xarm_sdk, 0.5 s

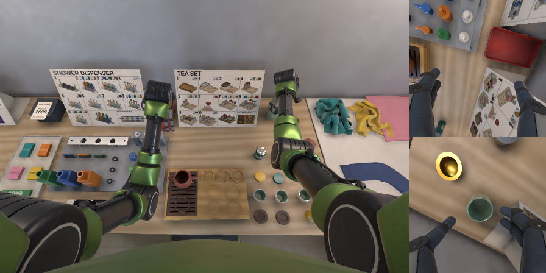R 700 -381 905, 0 0 -100, -61 79 0, 79, tips 0 -49 145, 12 47 147, -12 47 146. L 583 158 992, 0 0 -100, 99 14 0, 126, tips 0 75 145, 12 -74 146, -12 -74 146. Base. Head 0 62. Camera 99 -1 1694, 47 0 -88, 0 -100 0
right.set_servo_cartesian([700.2, -380.6, 905.2, -180.0, 0.2, -142.3])
right.set_gripper_position(532)
right.move_thumb(0.0, -48.6, 145.2)
right.move_index(11.5, 47.4, 146.7)
right.move_middle(-11.5, 47.5, 146.5)
left.set_servo_cartesian([583.5, 158.3, 992.2, 179.8, -0.2, 98.0])
left.set_gripper_position(850)
left.move_thumb(0.0, 75.3, 145.3)
left.move_index(11.5, -74.3, 146.4)
left.move_middle(-11.5, -74.3, 146.4)
base.move(0.0, 0.0, 0.0)
head.move(-0.1, 62.0)

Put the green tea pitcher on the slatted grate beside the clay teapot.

right.set_servo_cartesian([697.3, -377.3, 891.0, -180.0, -0.2, -142.3])
right.set_gripper_position(536)
right.move_thumb(0.0, -48.9, 145.2)
right.move_index(11.5, 47.8, 146.7)
right.move_middle(-11.5, 47.8, 146.5)
left.set_servo_cartesian([583.7, 158.3, 992.0, 179.8, -0.2, 98.0])
left.move_thumb(0.0, 76.1, 145.1)
left.move_index(11.5, -74.2, 146.5)
left.move_middle(-11.5, -74.2, 146.5)
base.move(0.1, -0.1, 0.0)
head.move(-0.1, 61.9)
